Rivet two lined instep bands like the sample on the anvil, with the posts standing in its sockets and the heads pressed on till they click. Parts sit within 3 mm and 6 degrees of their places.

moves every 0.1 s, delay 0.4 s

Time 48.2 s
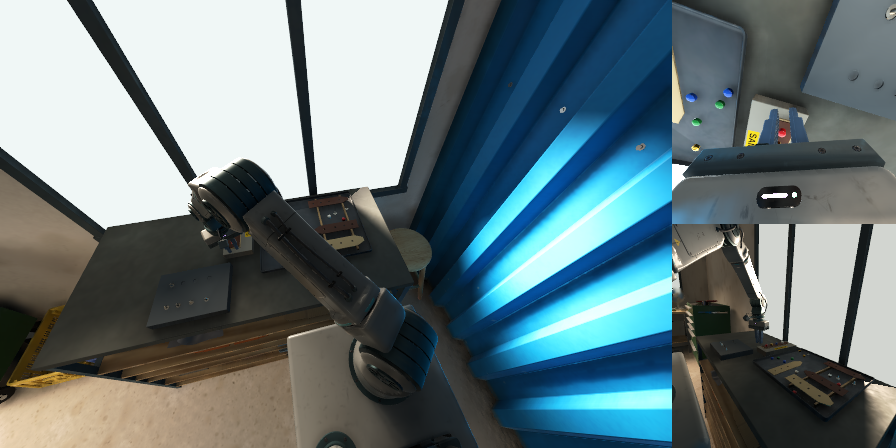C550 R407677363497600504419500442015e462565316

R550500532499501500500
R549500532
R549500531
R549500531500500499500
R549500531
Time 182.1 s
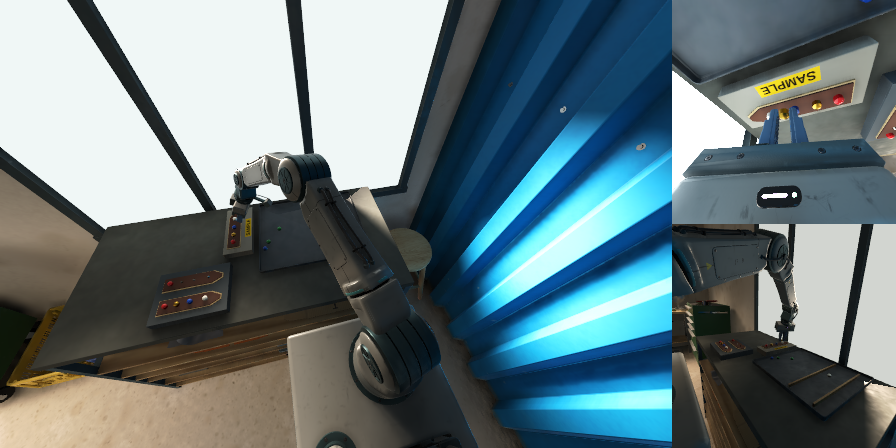C550 R400677398460591501497500400015e482580345

R474499452500499500500
R473500452
R474501452
R473500452
R474500452
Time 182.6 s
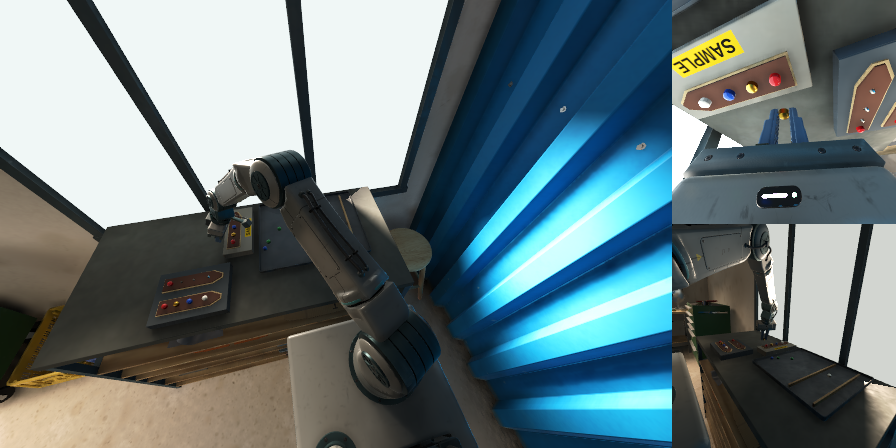C550 R386677371459591501498500400015e472572334

R477502456500499500500
R479504461
R484507472
R489509480
R495508490
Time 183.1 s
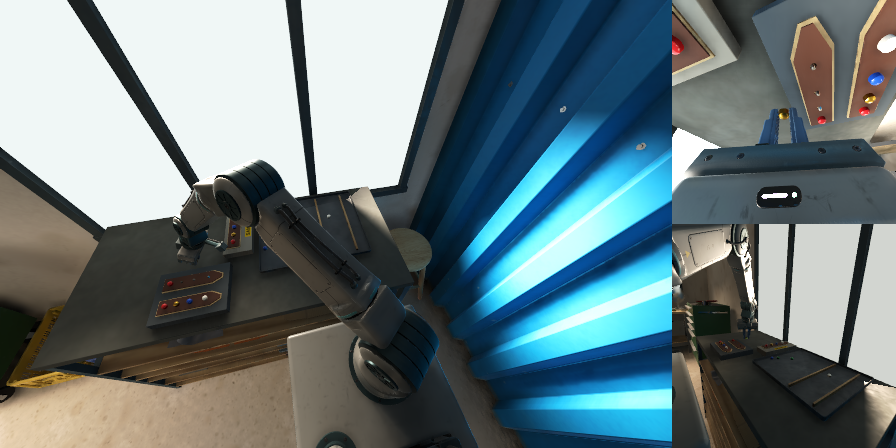C550 R373677346459591501499500400015e462569320

R499506497
hold
hold
R500500500
hold
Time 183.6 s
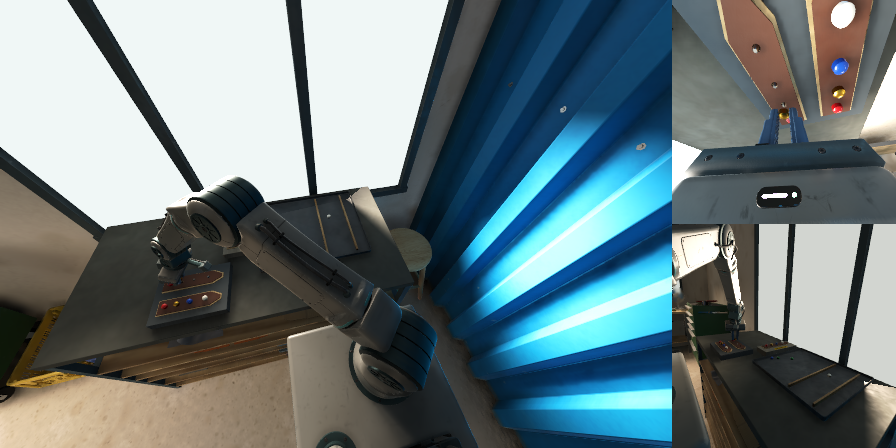C550 R366680332459591500499500400015e455571312

R500500499
R500502499
R500505499
R500507500
R500506500
hold
